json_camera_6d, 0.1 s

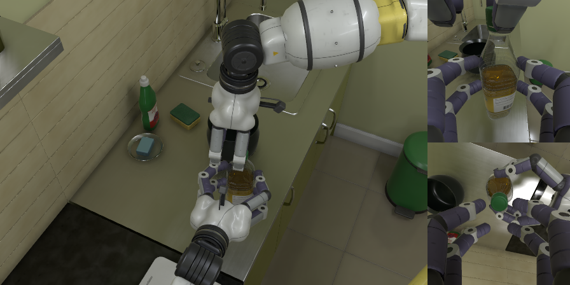R 42 13 1270, -5 62 78, -16 77 -62, 54, tips 29 -39 235, 29 41 234, -29 32 233, -29 -32 233. L 73 104 1360, 32 -51 80, 95 24 -22, 72, tips 29 46 234, 29 -51 234, -29 -48 234, -29 49 234. Camera 1302, -2 -64 -77
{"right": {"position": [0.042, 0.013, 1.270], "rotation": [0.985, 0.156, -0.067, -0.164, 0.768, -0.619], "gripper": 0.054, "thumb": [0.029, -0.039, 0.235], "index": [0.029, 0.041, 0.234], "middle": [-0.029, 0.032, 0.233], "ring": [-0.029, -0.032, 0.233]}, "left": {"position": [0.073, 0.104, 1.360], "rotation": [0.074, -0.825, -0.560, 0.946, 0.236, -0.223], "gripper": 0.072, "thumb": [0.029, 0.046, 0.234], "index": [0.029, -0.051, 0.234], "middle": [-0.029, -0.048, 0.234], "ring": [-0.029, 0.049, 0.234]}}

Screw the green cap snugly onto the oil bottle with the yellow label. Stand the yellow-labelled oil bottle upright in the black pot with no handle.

{"right": {"position": [0.043, 0.013, 1.270], "rotation": [0.985, 0.157, -0.066, -0.164, 0.768, -0.619], "gripper": 0.052, "thumb": [0.029, -0.039, 0.234], "index": [0.029, 0.039, 0.234], "middle": [-0.029, 0.038, 0.234], "ring": [-0.029, -0.038, 0.234]}, "left": {"position": [0.073, 0.104, 1.358], "rotation": [0.074, -0.824, -0.562, 0.946, 0.236, -0.221], "gripper": 0.057, "thumb": [0.029, 0.029, 0.230], "index": [0.029, -0.024, 0.227], "middle": [-0.029, -0.021, 0.226], "ring": [-0.029, 0.022, 0.227]}}
